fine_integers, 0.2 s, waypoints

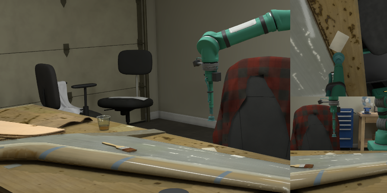R 495 342 131, -1 0 -100, 0 -100 0, 40. Camera -792 1792 539, 75 -64 -15, -65 -76 -4
49478,34197,13087,31380,-31,-96,4000

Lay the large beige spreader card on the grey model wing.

50791,33869,8773,31413,-40,27,4000
